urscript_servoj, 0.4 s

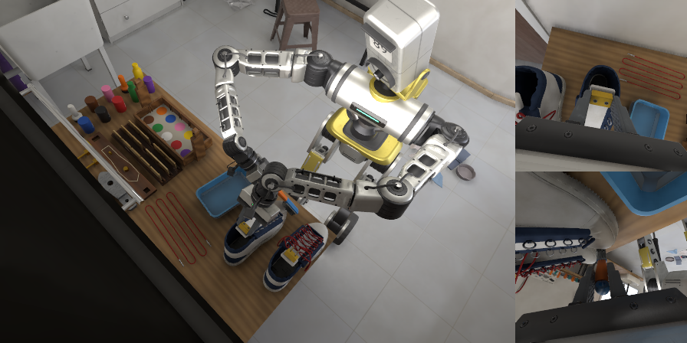R joints 85 61 -103 110 129 -48 69, 383 -121 888, -9 74 -66, -72 -51 -47, 21. L joints 98 -5 -98 63 77 -74 65, 564 -94 962, 45 -5 -89, -11 -99 0, 35. Torso joints 372. Base. Camera 820 93 1859, -41 -27 -87, -62 78 5
servoj([1.4820, 1.0696, -1.8015, 1.9170, 2.2498, -0.8363, 1.2050]) # right
rq_move(205) # right
servoj([1.7095, -0.0933, -1.7081, 1.0987, 1.3365, -1.2853, 1.1394]) # left
rq_move(175) # left
set_torso([0.372])
set_base([0.000, 0.000, 0.0000])

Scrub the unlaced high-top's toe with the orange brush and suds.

servoj([1.5133, 1.1256, -1.7788, 1.9277, 2.2507, -0.8939, 1.2082]) # right
rq_move(255) # right
servoj([1.7087, -0.0931, -1.7065, 1.0964, 1.3406, -1.2864, 1.1340]) # left
rq_move(254) # left
set_base([0.000, 0.000, -0.0002])
